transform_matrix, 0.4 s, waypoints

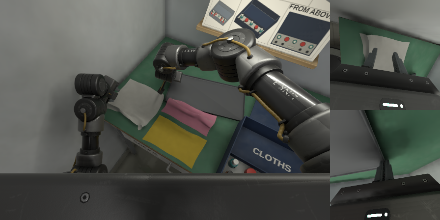R 681 -40 24, 59 -17 -79, 28 96 0, 3. L 533 234 68, 45 -3 -89, 78 -48 41, 43. Base. Head 0 60. Camera 117 0 647, 50 0 -87, 0 -100 0
right matrix: -0.760 0.282 0.585 0.681 0.222 0.959 -0.175 -0.040 -0.611 -0.003 -0.792 0.024; gripper: 0.003
left matrix: 0.442 0.776 0.450 0.533 0.875 -0.483 -0.028 0.234 0.196 0.406 -0.893 0.068; gripper: 0.043
base: 0.000 0.000 0.000
head: 0.001 1.046

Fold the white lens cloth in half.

right matrix: -0.758 0.288 0.586 0.708 0.228 0.958 -0.176 -0.062 -0.612 0.000 -0.791 0.023; gripper: 0.000
left matrix: 0.445 0.781 0.438 0.532 0.875 -0.483 -0.027 0.234 0.190 0.395 -0.899 0.067
head: 0.003 1.046
